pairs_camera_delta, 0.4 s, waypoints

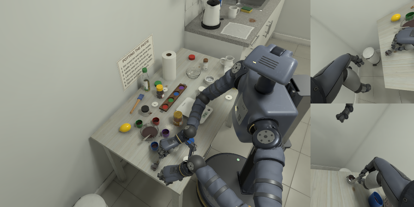R 35 308 1247, -39 77 51, -85 -9 -52, 0, tips 15 38 124, 17 53 126, 6 45 62, -10 43 56, -22 42 51. L 79 358 1036, 8 67 74, 99 5 -15, 66, tips 15 -6 125, 24 -88 126, 7 -87 125, -10 -40 66, -21 -40 59. Base. Camera 1957, -7 -68 -73

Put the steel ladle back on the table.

R: position x=+0 y=+0 z=+0 grip=+16 thumb thumb_x=+0 thumb_y=-14 thumb_z=+0 index index_x=-1 index_y=+16 index_z=+0 middle middle_x=+0 middle_y=-1 middle_z=+4 ring ring_x=+0 ring_y=-1 ring_z=+4 little little_x=+0 little_y=-1 little_z=+3 | L: position x=+0 y=+0 z=+0 grip=+1 thumb thumb_x=+0 thumb_y=+1 thumb_z=+0 index index_x=+0 index_y=+0 index_z=+0 middle middle_x=+0 middle_y=+0 middle_z=+0 ring ring_x=+0 ring_y=+0 ring_z=+0 little little_x=-1 little_y=+0 little_z=-1 | base forward=+0 left=+0 turn_left=-0.1
